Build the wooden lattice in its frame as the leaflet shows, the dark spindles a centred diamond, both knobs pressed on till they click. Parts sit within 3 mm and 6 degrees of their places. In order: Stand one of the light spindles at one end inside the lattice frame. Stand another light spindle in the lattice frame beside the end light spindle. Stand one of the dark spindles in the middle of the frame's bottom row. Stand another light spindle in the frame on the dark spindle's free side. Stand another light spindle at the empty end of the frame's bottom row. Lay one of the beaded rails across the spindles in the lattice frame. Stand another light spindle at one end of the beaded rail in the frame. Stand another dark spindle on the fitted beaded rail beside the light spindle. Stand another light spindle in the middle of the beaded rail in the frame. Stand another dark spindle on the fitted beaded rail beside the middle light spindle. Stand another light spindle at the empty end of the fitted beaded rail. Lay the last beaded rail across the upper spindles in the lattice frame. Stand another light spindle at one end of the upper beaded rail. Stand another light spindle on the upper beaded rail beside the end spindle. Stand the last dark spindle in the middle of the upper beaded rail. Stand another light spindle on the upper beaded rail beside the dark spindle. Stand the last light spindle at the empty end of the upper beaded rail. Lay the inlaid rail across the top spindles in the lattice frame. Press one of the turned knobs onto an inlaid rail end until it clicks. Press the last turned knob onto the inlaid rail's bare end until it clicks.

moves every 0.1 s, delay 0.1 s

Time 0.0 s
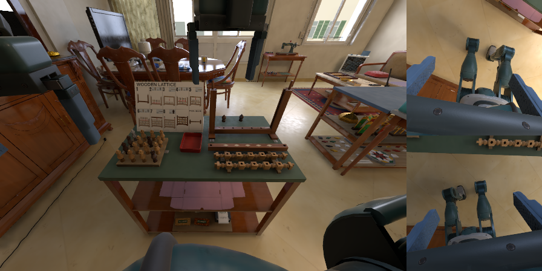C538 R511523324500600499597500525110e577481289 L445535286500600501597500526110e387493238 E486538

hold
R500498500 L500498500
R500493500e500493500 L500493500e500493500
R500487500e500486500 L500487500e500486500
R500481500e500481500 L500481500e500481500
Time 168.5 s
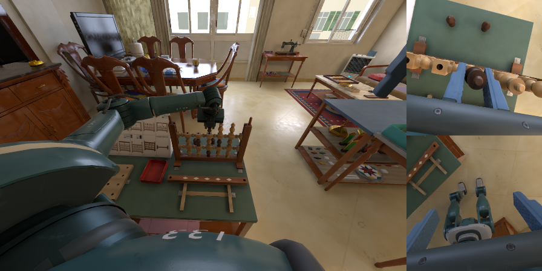C541 R577522289500600500586500449110e598480218 L510603384502591542600500496025e437554336 E531541

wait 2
L500501499
L500503499
L500504500
L500505500
L500506500
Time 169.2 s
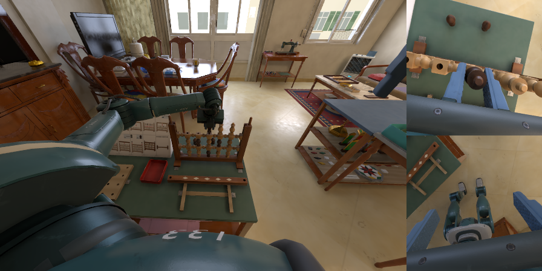C541 R577522289500600500586500449110e598480218 L510604384502591542600500496025e437555336 E531541

L500506500
L500506500
L500506500
L500504500
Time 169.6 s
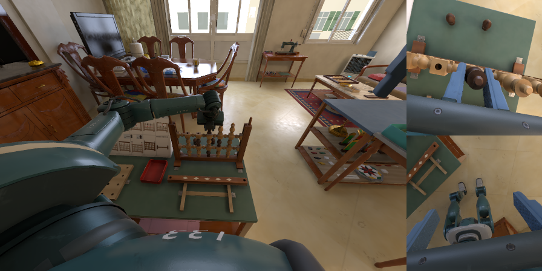C541 R577522289500600500586500449110e598480218 L510606384502591542600500496025e437556336 E531541

L500502500
hold
hold
L500501500499500500513
hold
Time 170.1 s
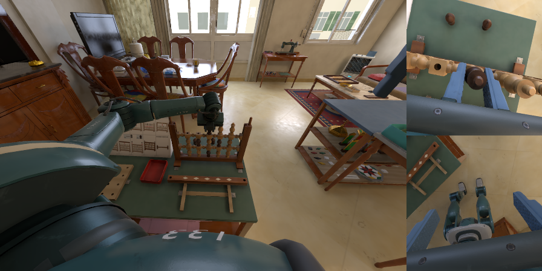C541 R577522289500600500586500449110e598480218 L510607384502590543600500496025e437556336 E531541

hold
L500500500
L500497496
L499493488500498500500
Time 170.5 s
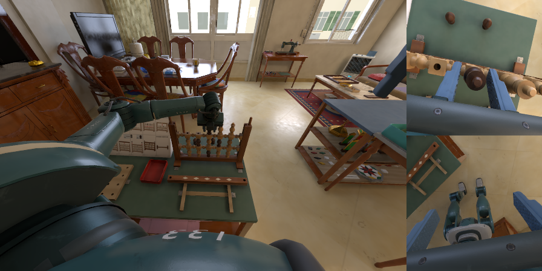C541 R577522289500600500586500449110e598480218 L510607384502591542600500496038e437556336 E531541

L497487477501495500500
L493481466501493500500
L481480465500491500500
L465485473499490501500
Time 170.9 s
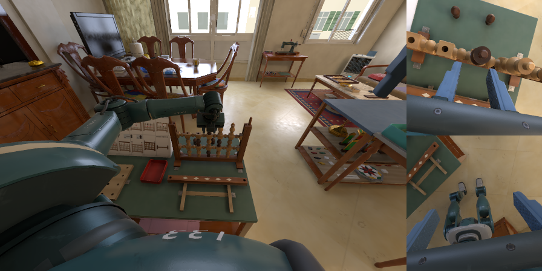C541 R577522289499600500586500449110e598480218 L508602374499590543600500502038e434555335 E531541

L452491483499489501500
L446496491500489500500
L444499495500489500500
L444500497499489500500
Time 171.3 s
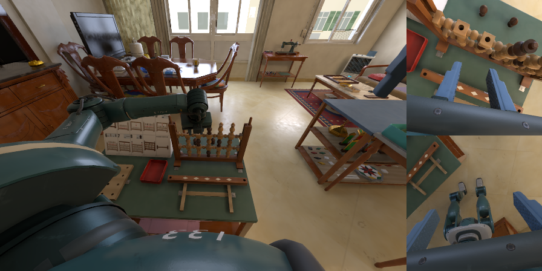C541 R577522289499600500586500449110e598480218 L490598366493590542599500517038e419552330 E531541

L445502498499489500500
L445504498500489501500
L445506498500488501500
L445509499500487500500
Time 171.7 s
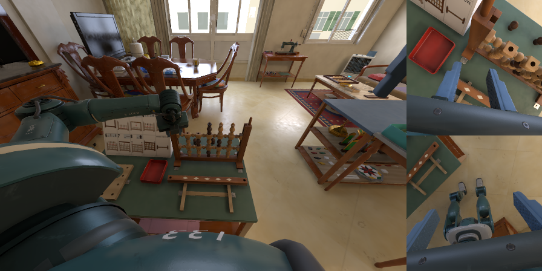C541 R577522289499600500586500449110e598480218 L466598365486591540594500533038e402548319 E531541

L446511500500487500500
L446513500500487500500
L447515501500486500500
L448517501500486500500
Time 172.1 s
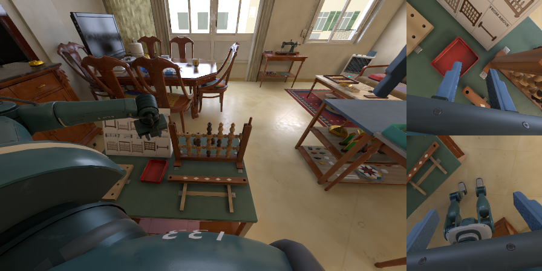C541 R577522289499600500586500449110e598480218 L446602365480591537588500548038e391542306 E531541

L449519501500486501500
L449520502500485501500
L449521502500485500500
L450521502500485500500
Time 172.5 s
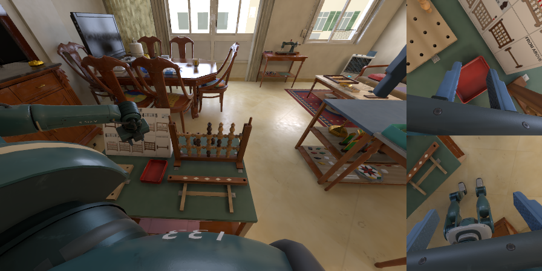C541 R577522289499600500586500449110e598480218 L421611366471590531574500568038e386538298 E531541

L450521502500485500500
L450521502500485500500
L450521502500485500500
L450521501500485500500e500505502
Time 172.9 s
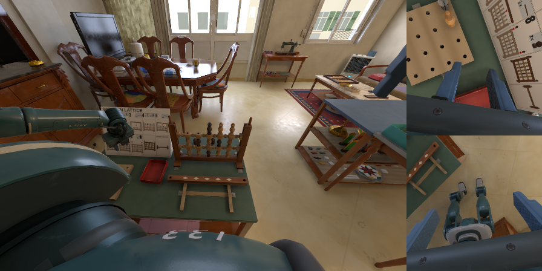C541 R577522289499600500586500449110e598480218 L399621367465591524557500582038e385536295 E531541

L452523502500485500500
L454527502501485500500
L461534501500484501500
L472540501500483501500
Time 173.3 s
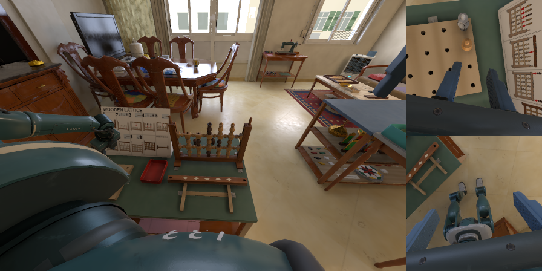C541 R577522289500600500586500449110e598480218 L378631368461591515537500593038e386539298 E531541

L484539501500485500500
L493531500501489500500
L499519499501493500500
L501508499
